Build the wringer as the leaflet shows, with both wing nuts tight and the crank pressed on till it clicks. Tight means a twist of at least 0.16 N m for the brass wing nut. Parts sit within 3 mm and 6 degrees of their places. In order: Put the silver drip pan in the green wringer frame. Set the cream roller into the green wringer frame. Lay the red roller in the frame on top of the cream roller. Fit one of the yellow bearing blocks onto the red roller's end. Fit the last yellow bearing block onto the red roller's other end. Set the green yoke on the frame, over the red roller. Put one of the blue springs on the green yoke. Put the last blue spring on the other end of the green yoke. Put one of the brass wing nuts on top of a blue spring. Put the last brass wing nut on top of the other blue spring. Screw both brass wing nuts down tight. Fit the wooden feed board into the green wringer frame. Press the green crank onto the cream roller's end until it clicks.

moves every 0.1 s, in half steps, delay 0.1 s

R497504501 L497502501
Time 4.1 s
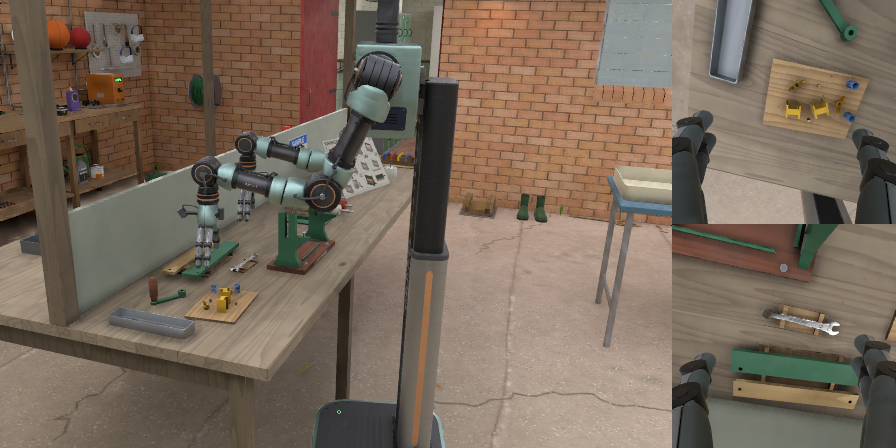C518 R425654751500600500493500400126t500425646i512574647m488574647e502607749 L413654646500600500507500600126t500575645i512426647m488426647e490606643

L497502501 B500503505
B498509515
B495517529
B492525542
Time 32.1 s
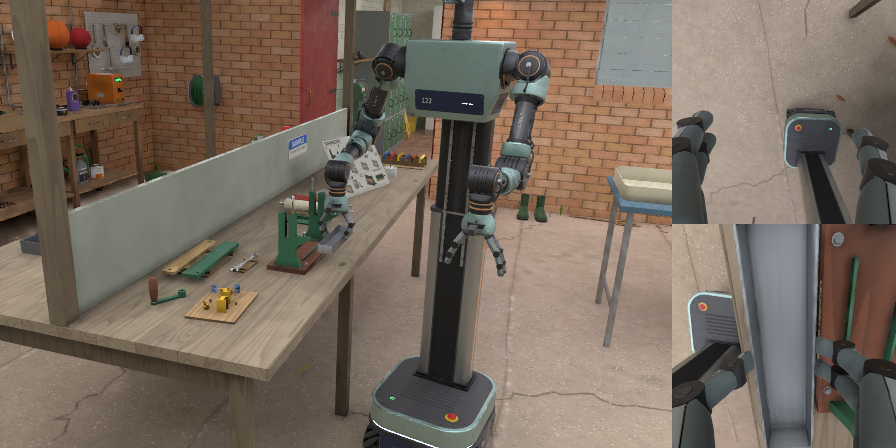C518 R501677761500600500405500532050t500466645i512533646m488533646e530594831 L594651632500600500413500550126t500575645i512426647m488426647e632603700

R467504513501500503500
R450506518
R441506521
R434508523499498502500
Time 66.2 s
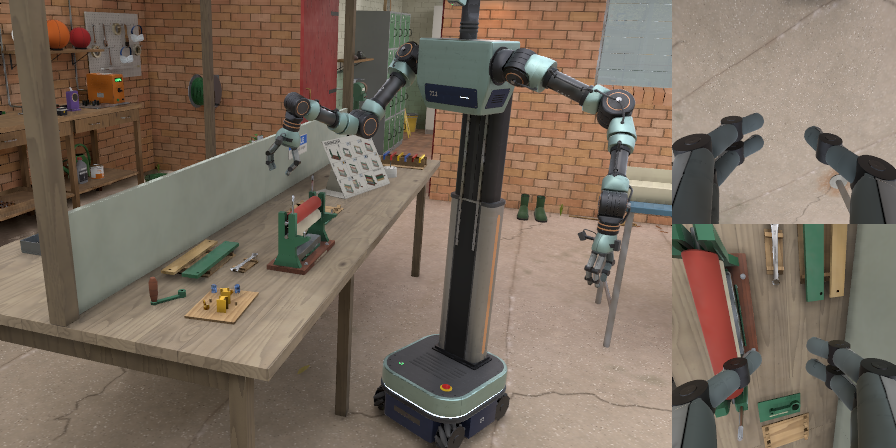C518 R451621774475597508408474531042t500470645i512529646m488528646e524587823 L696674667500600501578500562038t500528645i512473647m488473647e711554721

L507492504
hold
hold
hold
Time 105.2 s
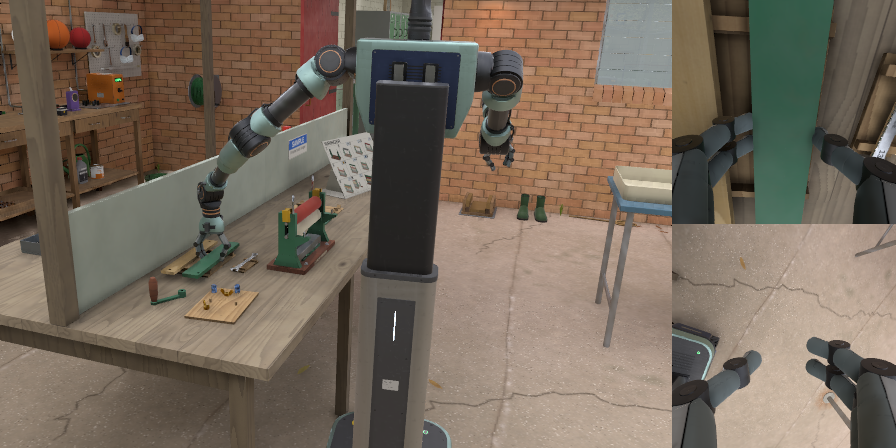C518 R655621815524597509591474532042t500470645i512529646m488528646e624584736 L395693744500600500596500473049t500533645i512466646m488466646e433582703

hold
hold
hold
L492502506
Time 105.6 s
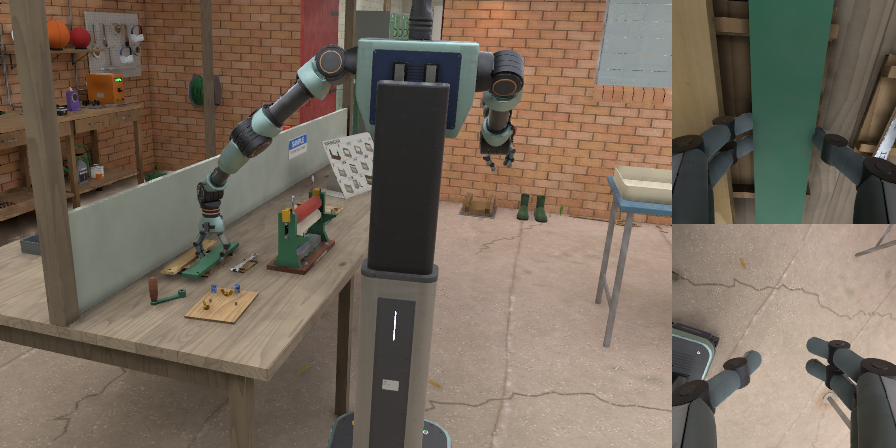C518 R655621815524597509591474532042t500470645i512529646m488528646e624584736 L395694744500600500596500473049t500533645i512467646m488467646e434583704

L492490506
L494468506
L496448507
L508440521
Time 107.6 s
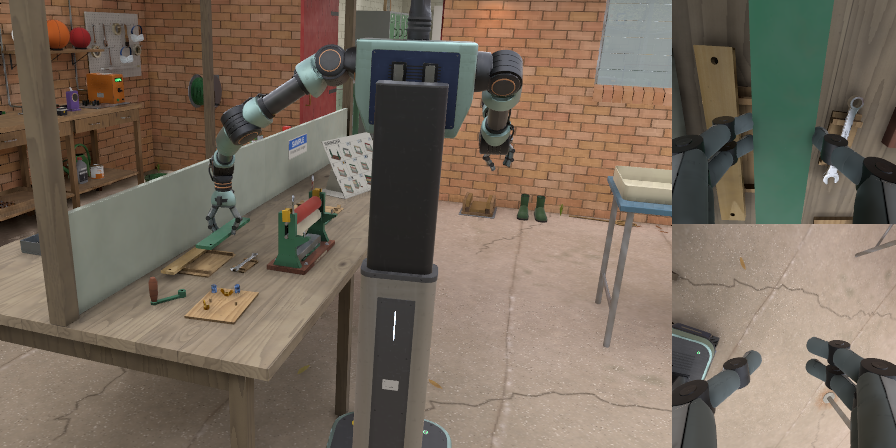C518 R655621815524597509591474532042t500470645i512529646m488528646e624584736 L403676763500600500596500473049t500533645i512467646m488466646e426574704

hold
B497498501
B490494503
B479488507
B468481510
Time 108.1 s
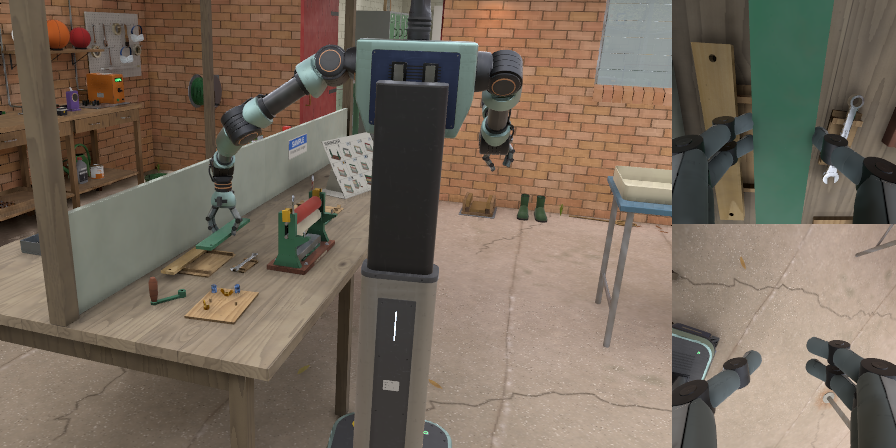C518 R655621815524597509591474532042t500470645i512529646m488528646e625584734 L403676762501600500596499474049t500533645i512466646m488466646e427574702

B459476513
B452472515
B447469517
L509486490 B445467518
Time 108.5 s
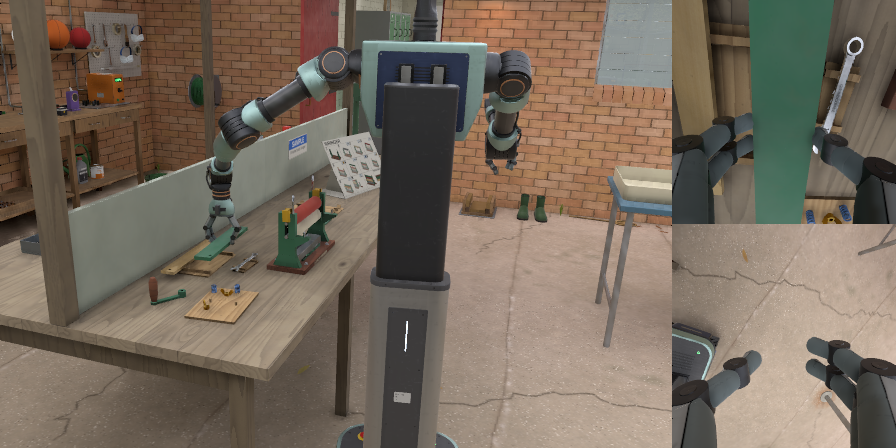C518 R655622804524597509590474535042t500470645i512529646m488528646e630585718 L405678743501600499597499477049t500533645i512466646m488466646e432572677

B447468517
B451471516
B455474515
B465480512
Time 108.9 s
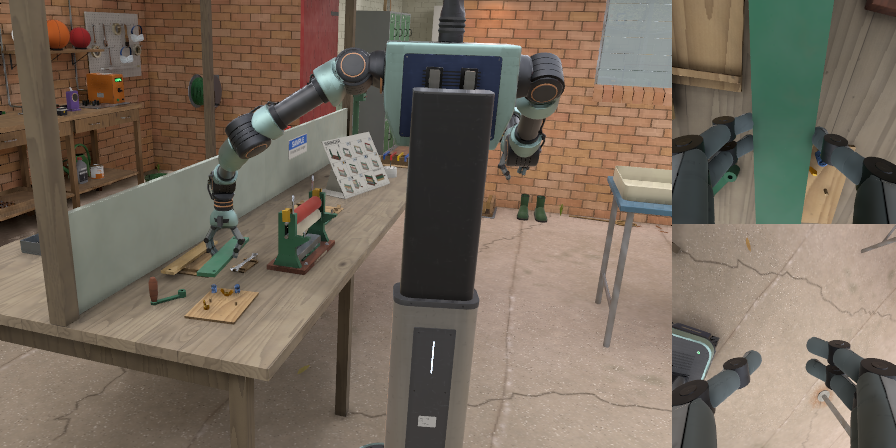C518 R660621781523597511588474540042t500470645i512529646m488528646e638585697 L413676707500600500598500482049t500533645i512467646m488466646e442572646

B474485509
B484491505
hold
hold
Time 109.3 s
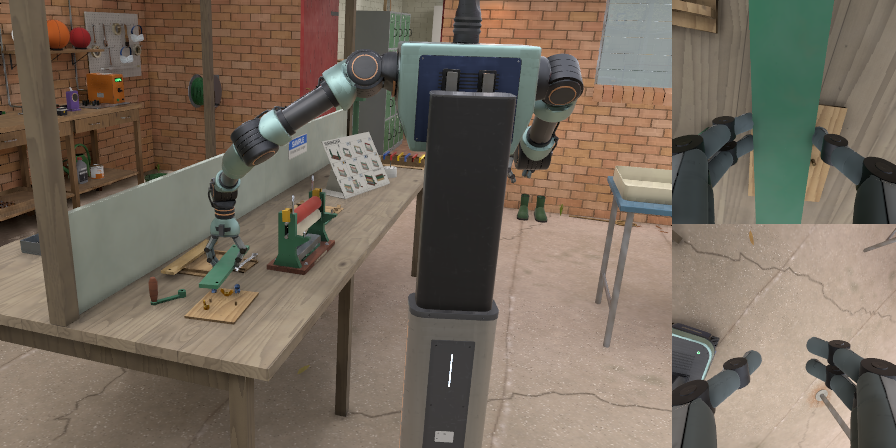C518 R661621769523597512587474543042t500470645i512529646m488528646e642585686 L417676686500600500599500486049t500533645i512467646m488466646e447572630

hold
hold
hold
hold
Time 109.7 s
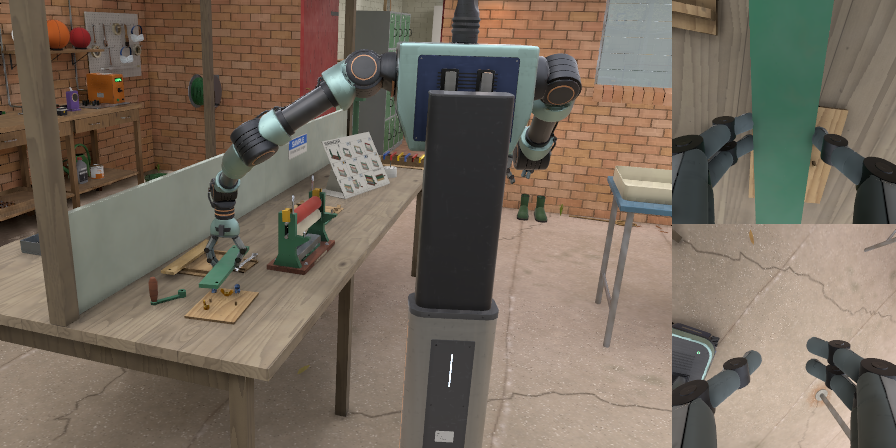C518 R661622771523597511587474543042t500470645i512529646m488528646e642585686 L417677688501600500599499485049t500533645i512466646m488466646e447572630

hold
hold
hold
hold
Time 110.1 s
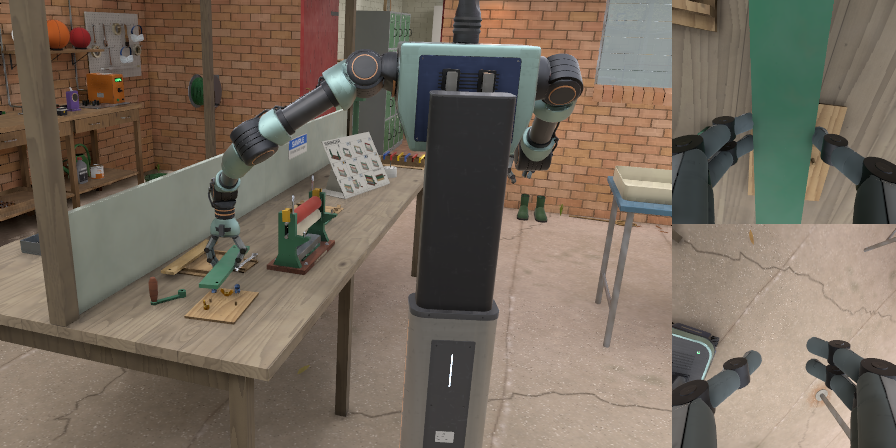C518 R661621769523597512587474543042t500470645i512529646m488528646e642585686 L417676687500600500599500485049t500533645i512467646m488466646e447572629

L505486504
R504498495 L512472510
L521454521
L529440534
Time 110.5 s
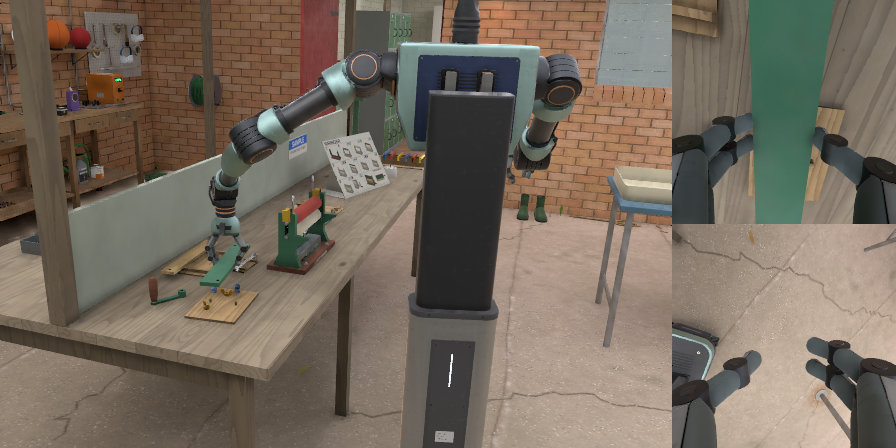C518 R661621770523597512587474543042t500470645i512529646m488528646e642585686 L418675689500600500599500485049t500533645i512466646m488466646e446570629

L535426549500502500500
L541416557
L543412557500502500500
L545412558
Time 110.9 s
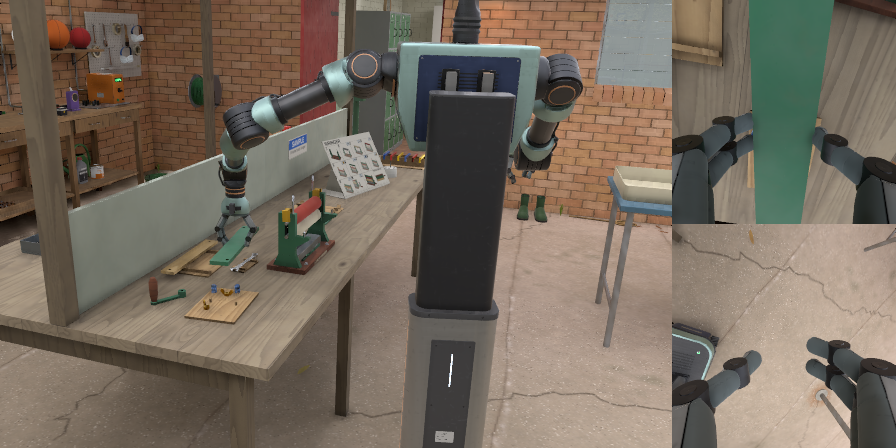C518 R661621769523597512587474543042t500470645i512529646m488528646e642585686 L423663697500600500599500485049t500533645i512467646m488466646e441561632

L547418557500502500500
L552422556500504500500
L557426558500504500500
L563430561500506500500
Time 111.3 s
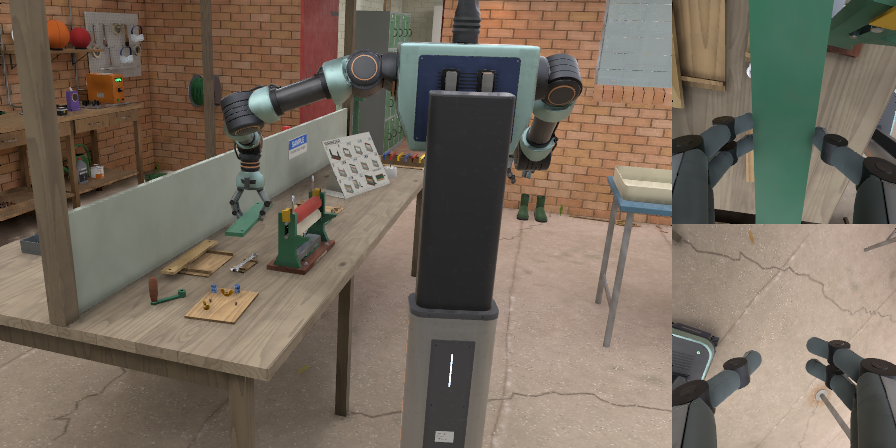C518 R661621770523597512587474543042t500470645i512529646m488528646e642585686 L435643712500600499598500482049t500533645i512466646m488466646e439556638

L564436562500506500500
L568438563502506501500
L569444561502508501500
L569452561500508500500
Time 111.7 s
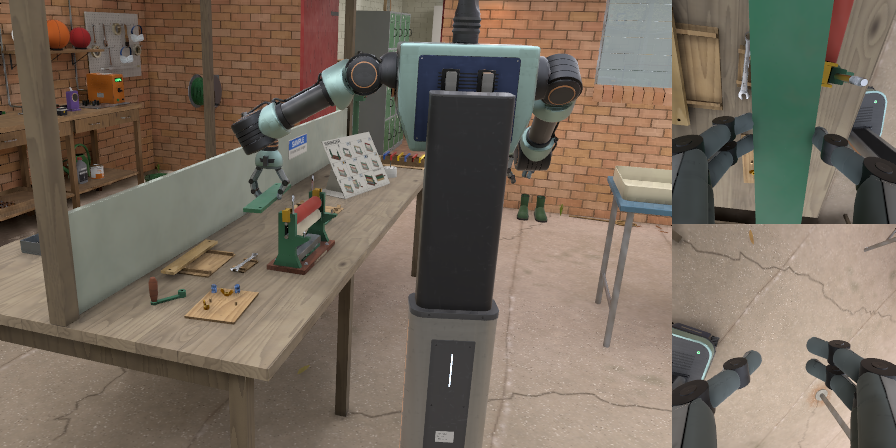C518 R661621770523597512587474543042t500470645i512529646m488528646e642585686 L448630727500600500598500478049t500533645i512466646m488466646e447570647

L574464565500506500500
L576478566500504500500
L581488569500504500500
L579498569500506500500
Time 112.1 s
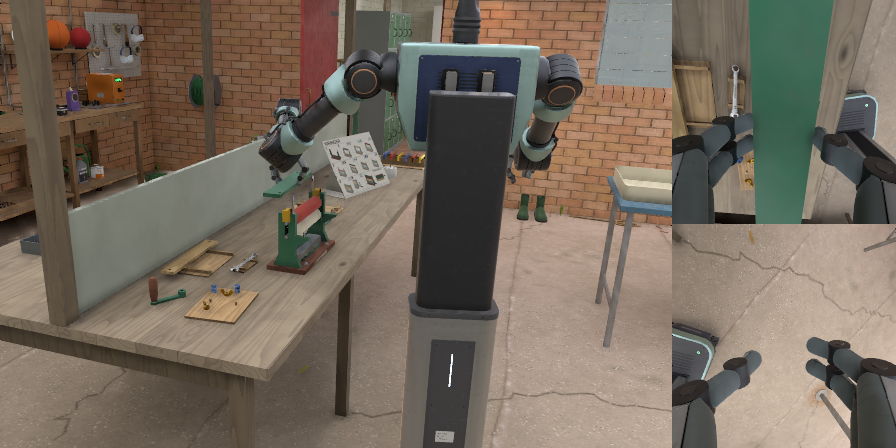C518 R661621770523597512587474543042t500470645i512529646m488528646e642585686 L464623741500600499596500474049t500533645i512467646m488466646e464584664

L581502569502506501500
L579504571502504501500
L566504564502504501500
L546506554
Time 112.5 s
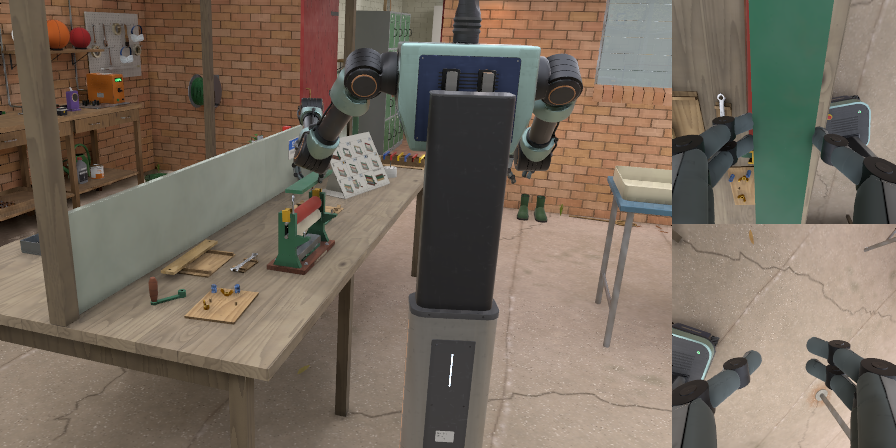C518 R661622770523597512587474543042t500470645i512529646m488528646e642586685 L479625756500600499596500470049t500533645i512467646m488466646e485588681

L513506533
L487504515
L481500500
hold
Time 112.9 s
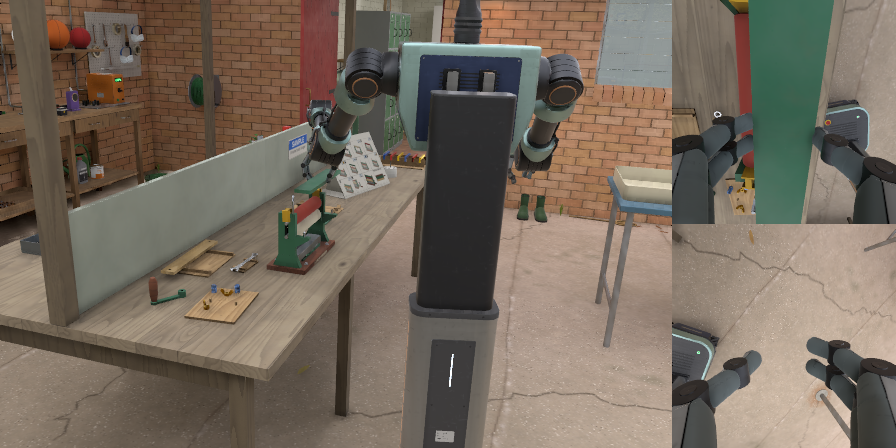C518 R662622770523597512587474543042t500470645i512529646m488528646e642586685 L485627767500600499595500469049t500533645i512467646m488467646e492585688

hold
hold
hold
hold
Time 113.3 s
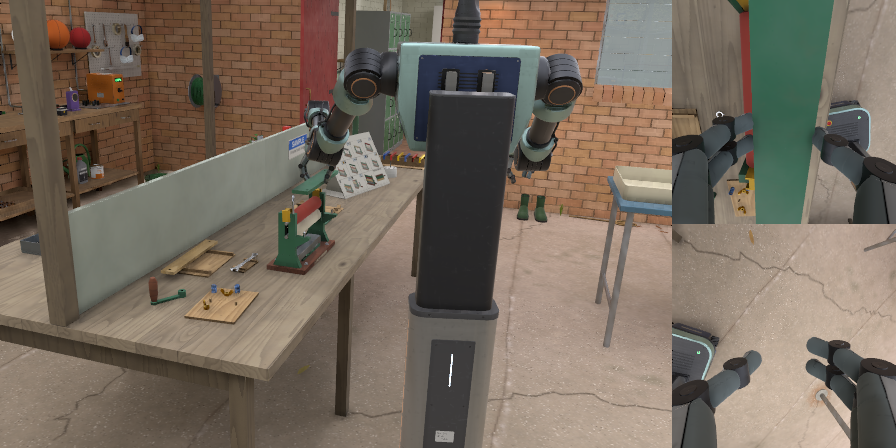C518 R661621770523597512587474543042t500470645i512529646m488528646e642586685 L484628767500600500595500469049t500533645i512467646m488467646e491585688

L501492496
L502490492
L505488491
L505488491
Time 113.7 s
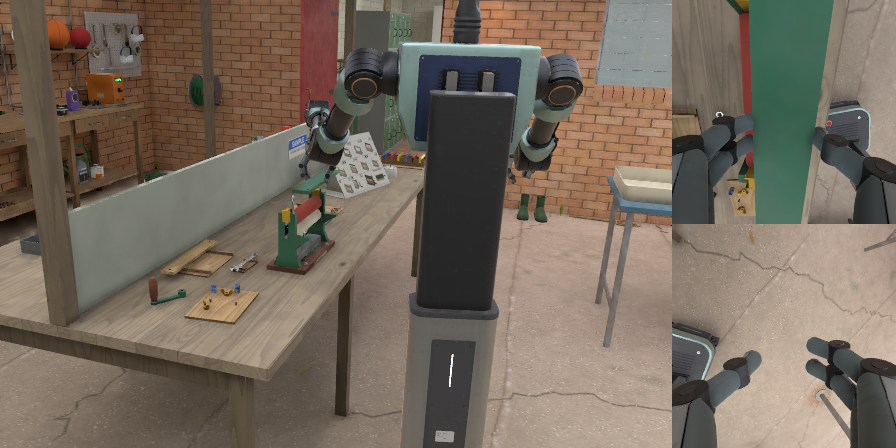C518 R661621770523597512587474543042t500470645i512529646m488528646e642586685 L484627766500600500595500469049t500533645i512467646m488467646e491585688

L504490493
hold
hold
L498494499
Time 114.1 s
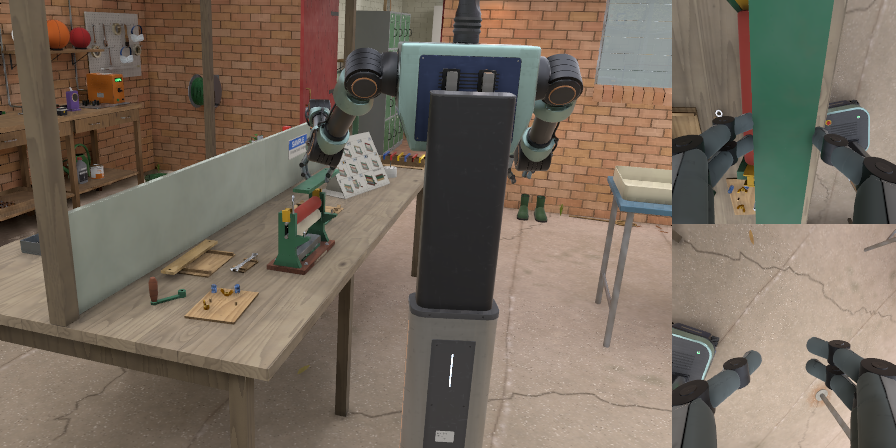C518 R661622770523597512587474543042t500470645i512529646m488528646e642586685 L484626766500600500595500469049t500533645i512467646m488467646e491585688

L494494500500502500500
L484496503
L477496506
L470496508
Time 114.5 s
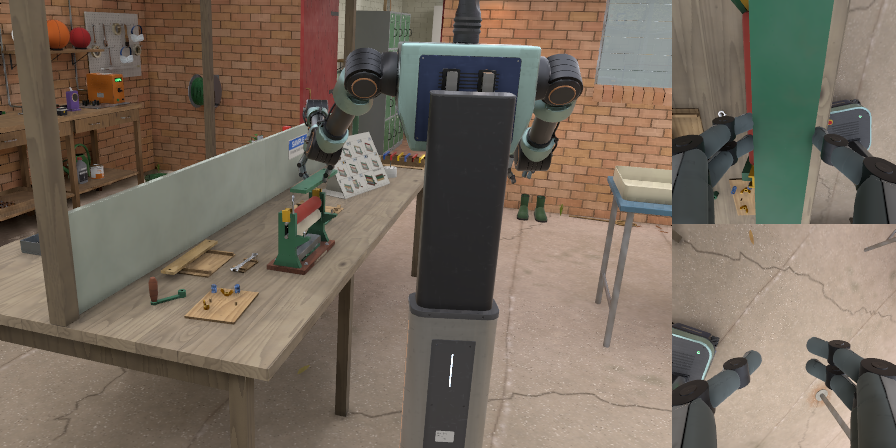C518 R661621770523597512587474543042t500470645i512529646m488528646e642586685 L482627767500600500595500468049t500533645i512467646m488467646e490584688

L466498508
L466498508
L469498507
L482498503499502502500
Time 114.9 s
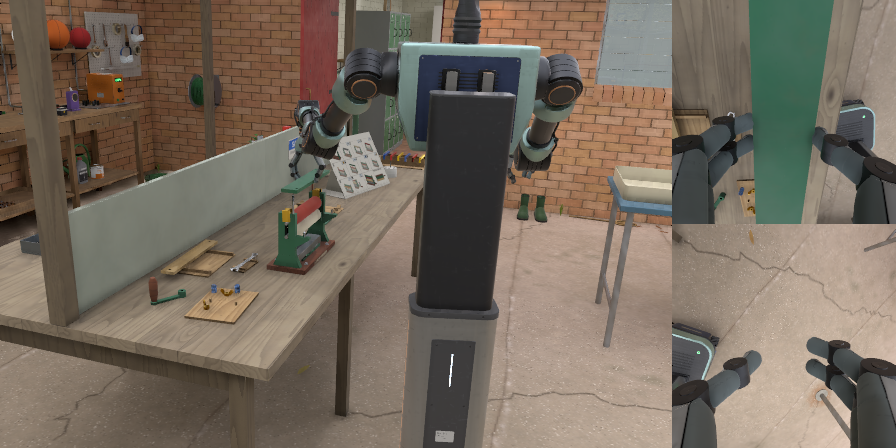C518 R661621770523597512587474543042t500470645i512529646m488528646e642586685 L474628769500600500595500468049t500533645i512466646m488466646e488580691

L492498500
L501502498
L501508496
L504510495
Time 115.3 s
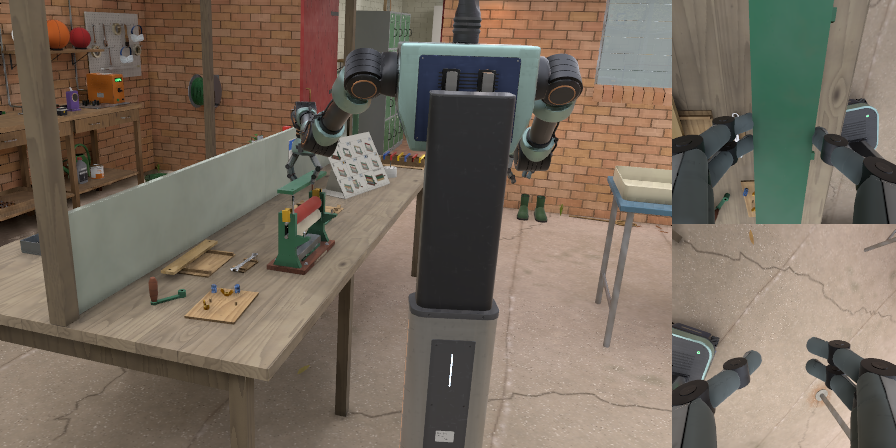C518 R661621770523597512587474543042t500470645i512529646m488528646e642586685 L472630770499600499595500467049t500533645i512467646m488466646e487579692

L504510495
L501506496t500468489m500527492
L501500496
hold
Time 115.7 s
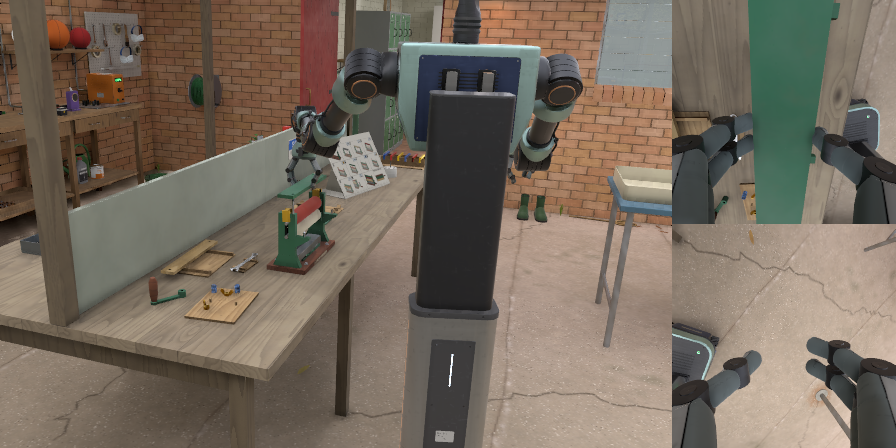C518 R661621770523597512587474543042t500470645i512529646m488528646e642586685 L472633770499600499595500467049t500533645i512466646m488467646e487579692

hold
L503496497
L503498497
L501502496
L501508496
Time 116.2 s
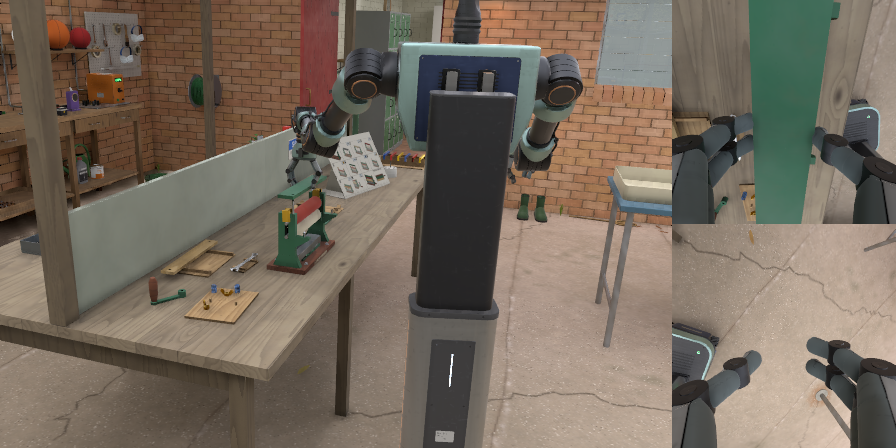C518 R661621770523597512587474543042t500470645i512529646m488528646e642586685 L472633770499600499595500467049t500533645i512466646m488467646e488579692

L501514496
L503514497
L503514497502500501500
L501516496
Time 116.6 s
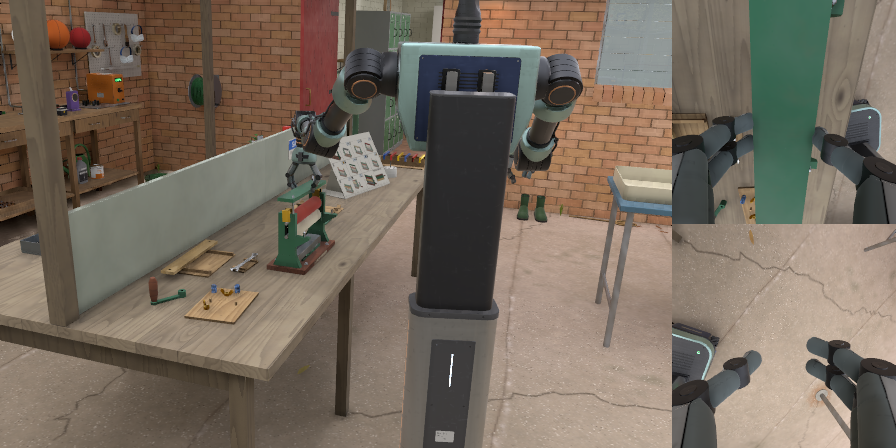C518 R661621770523597512587474543042t500470645i512529646m488528646e642586685 L472637770499600499595500468049t500533645i512466646m488467646e488580692

L501516496
L501512496
L501506496
L501502496
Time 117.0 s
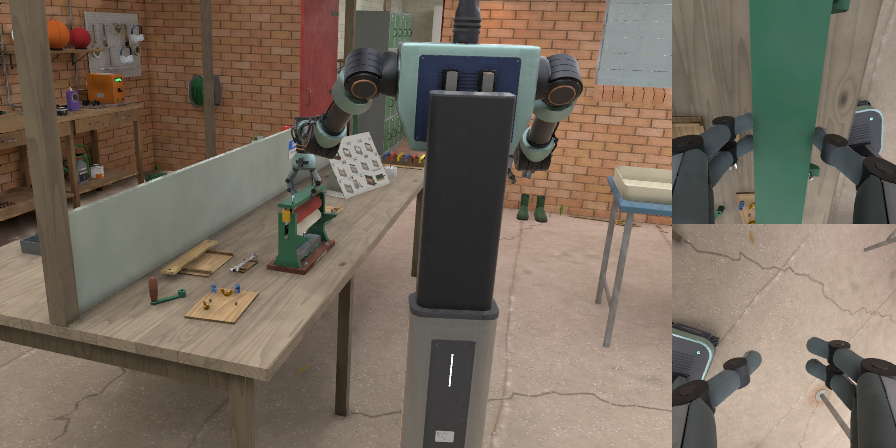C518 R661621770523597512587474543042t500470645i512529646m488528646e642586685 L472642770499600499595500468049t500533645i512466646m488467646e489580692

hold
hold
hold
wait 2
L501498496t500476493i500520495m500520495
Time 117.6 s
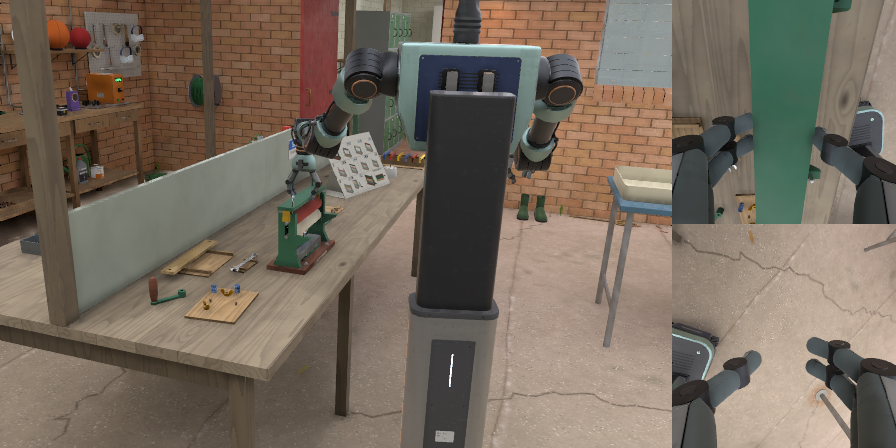C518 R661622770523597512587474543042t500470645i512529646m488528646e642586685 L472643770499600500595501468049t500533645i512466646m488467646e489580692

Lt500492499i500507499m500507499
Lt500501500i500499500m500499500
Lt500502500i500498500m500498500
Lt500502500i500497500m500497500
Lt500503500i500496500m500496500
Lt500507500i500494500m500494500
Lt500506500i500496500m500496500
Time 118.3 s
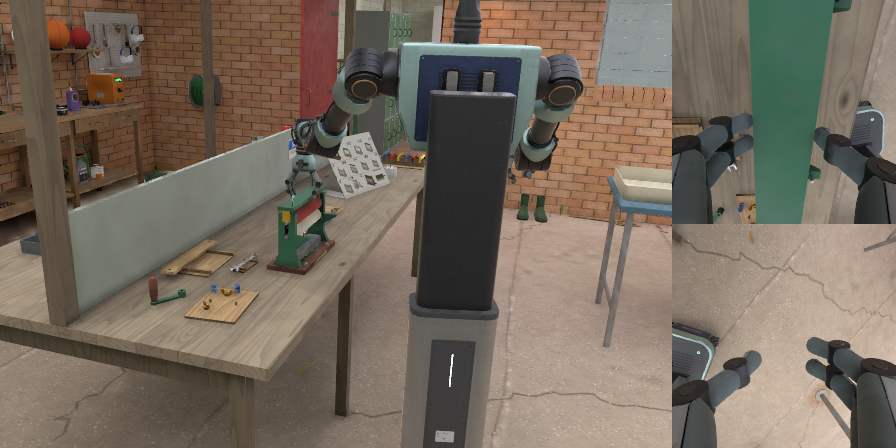C518 R661621770523597512587474543042t500470645i512529646m488528646e642586685 L472643770499600500595501468057t500537645i512463646m488463646e489580692

Lt500503500
Lt500501500
hold
L501496496
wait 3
L501496496
L501492496
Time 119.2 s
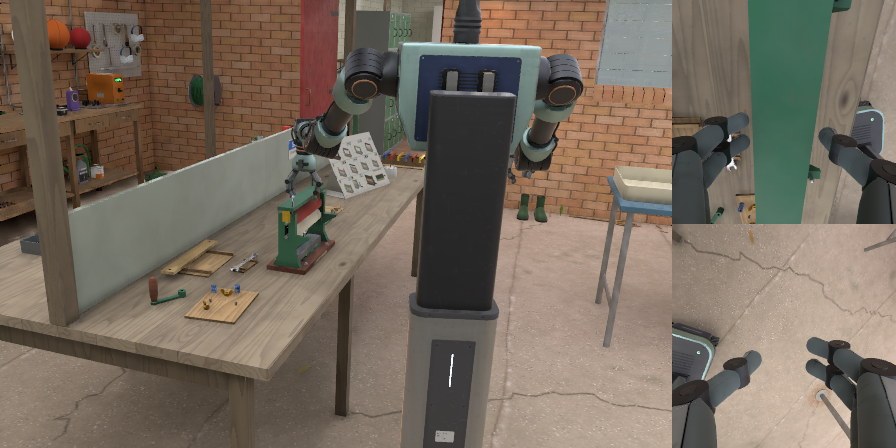C518 R661621770523597512587474543042t500470645i512529646m488528646e642586685 L472643770499600500595501467065t500542645i512459646m488459646e489580692

L501476496
L501460496
L501458498
L501464496
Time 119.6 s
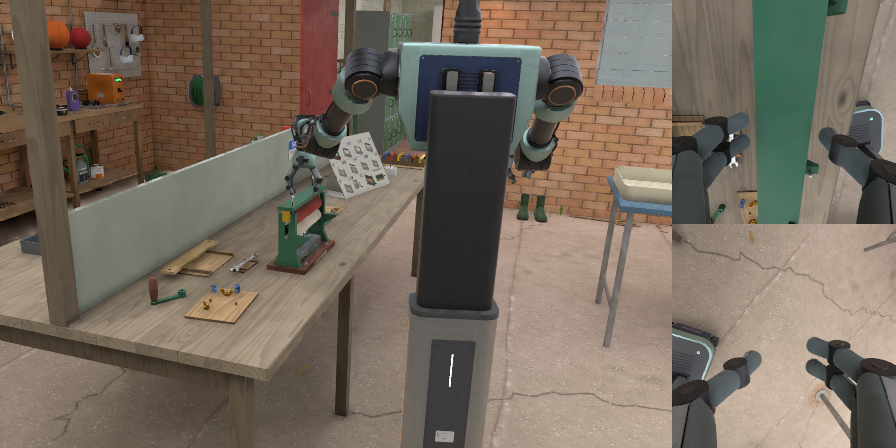C518 R661621770523597512587474543042t500470645i512529646m488528646e642586685 L472639770499600500595501468065t500542645i512459646m488459646e488580691

L503478497
hold
hold
hold
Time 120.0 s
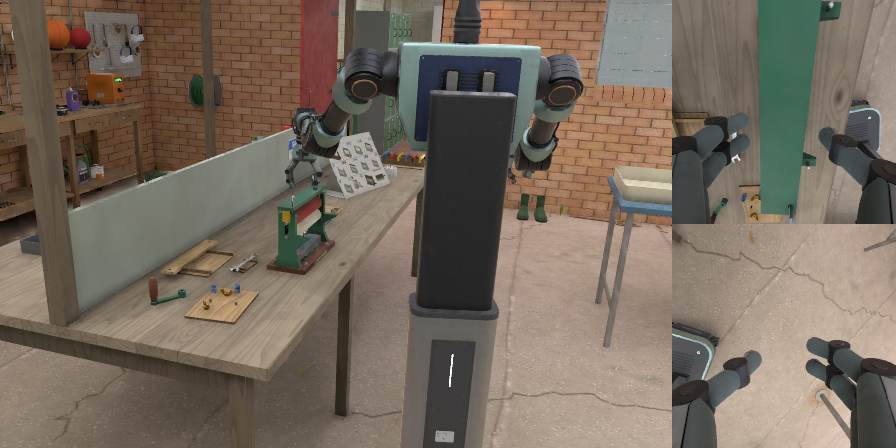C518 R661621770523597512587474543042t500470645i512529646m488528646e642586685 L472634770499600500595501468065t500542645i512459646m488459646e488580691

L493496489500502500500t500491500i500509500m500508500
L484496478t500488500i500512500m500512500
L470494461500504500500t500488500i500512500m500512500
L457494445500506500500t500488500i500512500m500512500
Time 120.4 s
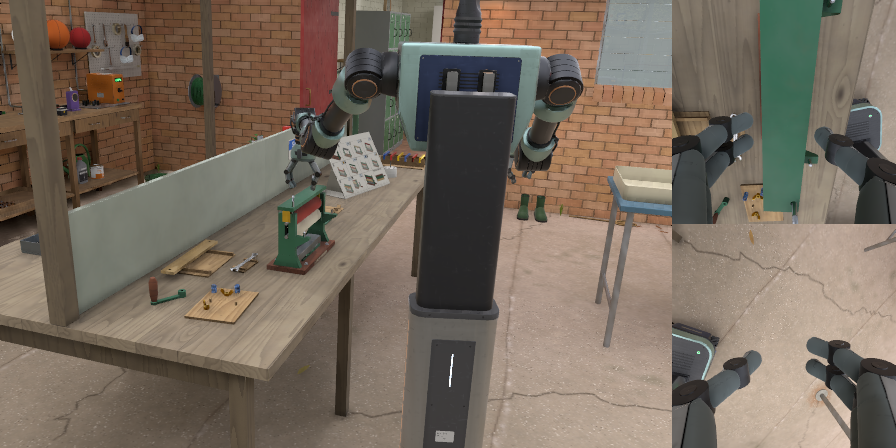C518 R661622770523597512587474543042t500470645i512529646m488528646e642586685 L471634769499600500594501467058t500538645i512463646m488463646e486581690

L444492430501508498500t500498500i500501500m500501500
L436492422501510498500t500491498i500506499m500506499
L433492418500510500500t500497500i500503500m500503500
L436496417500510500500t500496500i500504500m500504500
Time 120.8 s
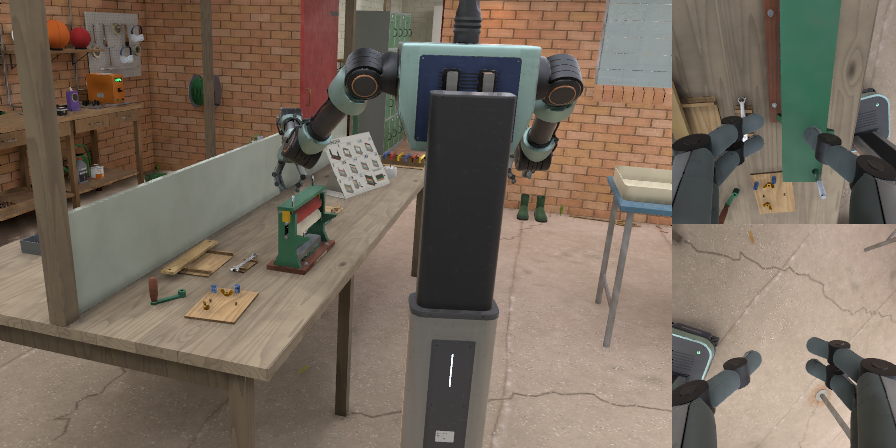C518 R661621769523597512587474543042t500470645i512529646m488528646e642586685 L459633754500600500592500461036t500526645i512474646m488473646e473584676

L444504418500510500500t500498501i500504501m500504501
L448514417500510500500t500492498i500506499m500506499
L455526415498508499500t500480492i500515495m500516495
L462536413498508499500t500496499i500504499m500504499
